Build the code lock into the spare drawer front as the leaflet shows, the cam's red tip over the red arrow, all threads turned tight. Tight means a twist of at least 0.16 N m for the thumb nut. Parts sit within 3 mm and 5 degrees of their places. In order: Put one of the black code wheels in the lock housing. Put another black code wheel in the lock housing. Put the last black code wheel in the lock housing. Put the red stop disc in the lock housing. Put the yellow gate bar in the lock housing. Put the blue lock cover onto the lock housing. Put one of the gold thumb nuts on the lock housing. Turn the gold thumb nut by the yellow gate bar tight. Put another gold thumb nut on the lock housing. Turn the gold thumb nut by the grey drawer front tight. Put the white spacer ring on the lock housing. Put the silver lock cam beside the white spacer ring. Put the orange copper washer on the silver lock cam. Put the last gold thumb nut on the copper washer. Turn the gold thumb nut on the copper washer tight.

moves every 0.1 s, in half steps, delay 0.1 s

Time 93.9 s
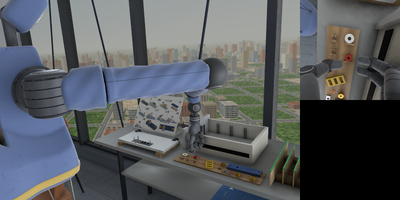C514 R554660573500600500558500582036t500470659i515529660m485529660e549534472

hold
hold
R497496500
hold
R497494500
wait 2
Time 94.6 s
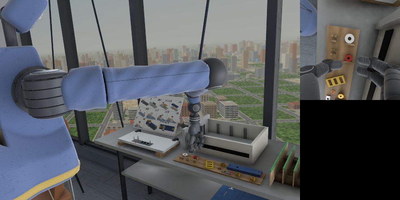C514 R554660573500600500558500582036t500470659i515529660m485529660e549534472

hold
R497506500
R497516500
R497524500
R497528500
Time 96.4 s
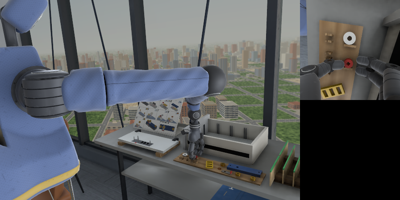C514 R554671573500600500558500582028t500475659i515525660m485525660e549541473

Ri500495500m500495500
Rt500502500i500495500m500495500
Rt500503500i500495500m500495500
R497498500t500504500i500495500m500495500
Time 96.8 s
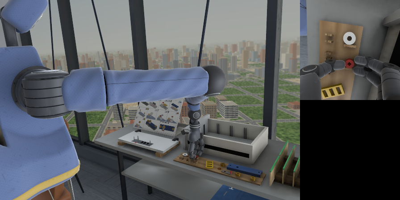C514 R554671573500600500557500582020t500477659i515519660m485519660e549541474

Rt500504500i500495500m500495500
Rt500499500i500495500m500499500
Ri500495500m500500499
Ri500495500
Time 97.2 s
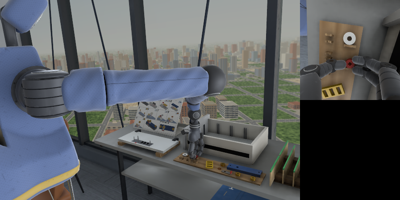C514 R554671573500600500558500582015t500478659i515514660m485517661e549541474

Ri500495500
Ri500494500
Rt500504499i500499498m500498499
Rt500505498i500498497m500497499
hold
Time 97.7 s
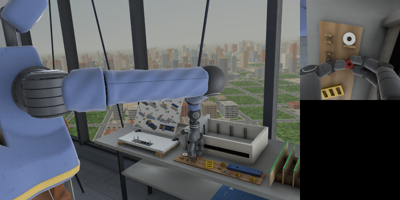C514 R553671573500600500558500582014t500478659i515511661m485517660e549541474

hold
R499496499t500505498m500496498
R499492499i500497499
R499484499t500506498i500496499m500494498
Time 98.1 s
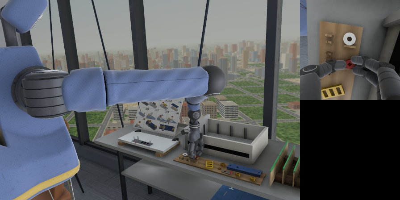C514 R553670573500600500558500582013t500479659i515511660m485517660e549541474

R497470500503500497500t500505498m500495498e503482494
R494432500511498494500i500497499e515462463
R484398504523494489500t500504498e525452428
R459402518534490486500m500494497e525466417
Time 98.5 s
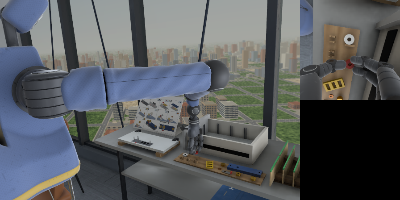C514 R553660573503600506557493582012t500479659i515510660m485518661e550536469

R427426537541486485500t500505497e519488428
R407456551547484485500m500493496e516516437
R400476558550482485500t500506497e515538444
R397482561550480485500e512552452
